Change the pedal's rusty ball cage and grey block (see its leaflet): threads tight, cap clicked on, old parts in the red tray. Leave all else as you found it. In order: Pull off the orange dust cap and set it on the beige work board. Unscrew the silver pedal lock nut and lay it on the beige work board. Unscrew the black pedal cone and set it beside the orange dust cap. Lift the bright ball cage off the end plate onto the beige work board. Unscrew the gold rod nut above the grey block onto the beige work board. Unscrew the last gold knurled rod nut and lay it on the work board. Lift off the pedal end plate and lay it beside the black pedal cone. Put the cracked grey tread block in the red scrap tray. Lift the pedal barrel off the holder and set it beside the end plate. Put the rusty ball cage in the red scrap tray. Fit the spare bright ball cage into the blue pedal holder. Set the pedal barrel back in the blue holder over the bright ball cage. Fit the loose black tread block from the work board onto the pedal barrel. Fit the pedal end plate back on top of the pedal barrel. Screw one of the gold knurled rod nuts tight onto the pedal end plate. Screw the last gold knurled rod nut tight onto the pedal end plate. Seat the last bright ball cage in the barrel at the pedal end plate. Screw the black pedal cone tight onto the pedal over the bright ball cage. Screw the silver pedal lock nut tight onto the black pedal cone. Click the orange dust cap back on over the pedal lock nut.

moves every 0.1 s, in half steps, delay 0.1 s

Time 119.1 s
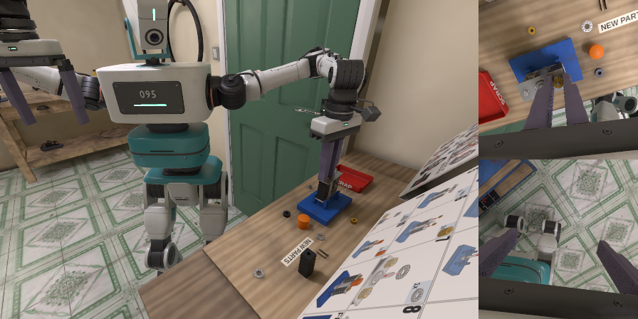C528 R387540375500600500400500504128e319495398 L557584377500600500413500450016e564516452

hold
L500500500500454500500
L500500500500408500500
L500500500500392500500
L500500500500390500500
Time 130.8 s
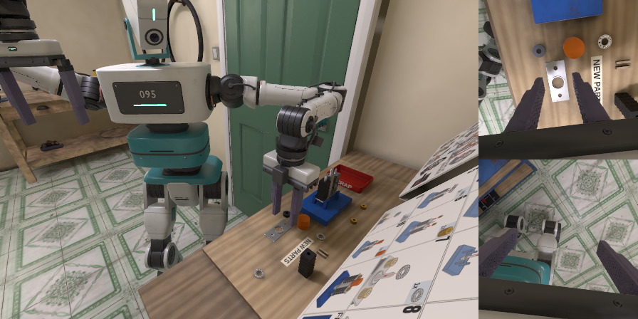C528 R387540375500600500400500504128e319495398 L530599362500600500567500426045e569533427

L564424542
L566426543
L567428544
L572434548e475452572
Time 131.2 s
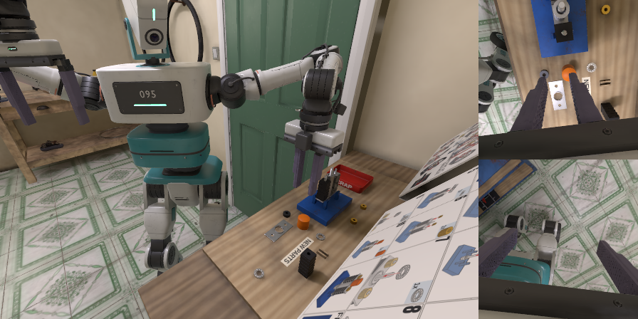C528 R387540375500600500400500504128e319495398 L544583371499600499566500425035e564511444

L578446550
L582464554
L582480554
L566498543501502498500
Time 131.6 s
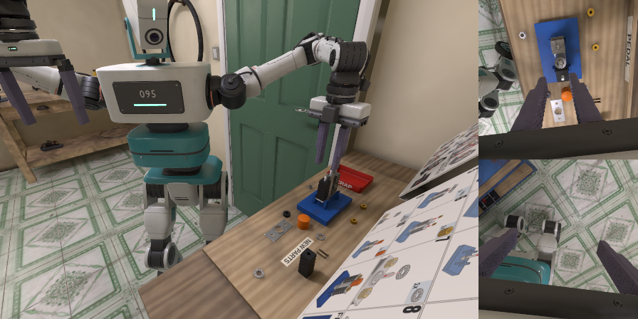C528 R387540375500600500400500504128e319495398 L561574383499600499566500425035e559505459

L544510528
L523510513
hold
hold
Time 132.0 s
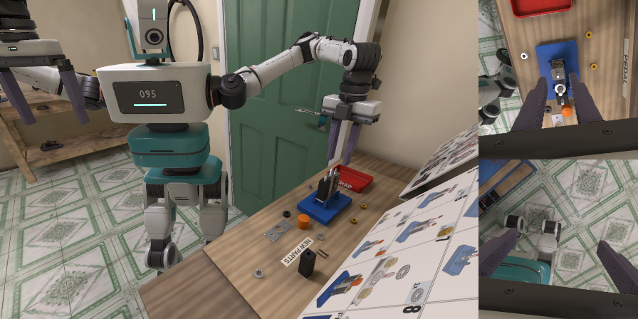C528 R387540375500600500400500504128e319495398 L567576387499600500566500425035e558505462

hold
L497518500501498498500
L497536500
L498554499500498500500
